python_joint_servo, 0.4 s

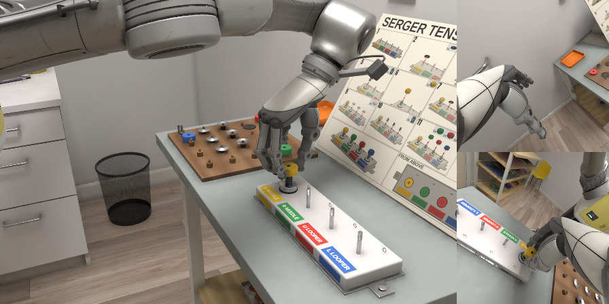R joints 96 49 -92 77 128 -111 -144, 625 -264 889, 0 0 -100, -98 -18 0, 22, tips 15 31 135, 26 69 137, 6 69 136, -11 44 71. L joints 62 77 -23 123 79 -98 55, 584 339 1087, 0 0 -100, -100 0 0, 104, tips 9 10 133, 25 -112 135, 6 -113 135, -11 -113 131. Torso joints 572. Base. Camera 381 -900 1222, 20 89 -41, 97 -24 -4
right.servo_j([1.669, 0.861, -1.597, 1.352, 2.231, -1.931, -2.506])
right.gripper.move(0.022)
right.move_thumb(0.015, 0.031, 0.135)
right.move_index(0.026, 0.069, 0.137)
right.move_middle(0.006, 0.069, 0.136)
right.move_ring(-0.011, 0.044, 0.071)
left.servo_j([1.082, 1.348, -0.404, 2.151, 1.372, -1.710, 0.959])
left.gripper.move(0.104)
left.move_thumb(0.009, 0.010, 0.133)
left.move_index(0.025, -0.112, 0.135)
left.move_middle(0.006, -0.113, 0.135)
left.move_ring(-0.011, -0.113, 0.131)
torso.move(0.572)
base.move(0.000, 0.000, 0.000)

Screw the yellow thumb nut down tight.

right.servo_j([1.664, 0.915, -1.608, 1.296, 2.393, -1.799, -2.182])
right.gripper.move(0.005)
right.move_thumb(0.017, 0.046, 0.130)
right.move_index(0.025, 0.061, 0.134)
right.move_middle(0.007, 0.064, 0.133)
right.move_ring(-0.011, 0.044, 0.069)
left.servo_j([1.084, 1.347, -0.405, 2.151, 1.372, -1.711, 0.960])
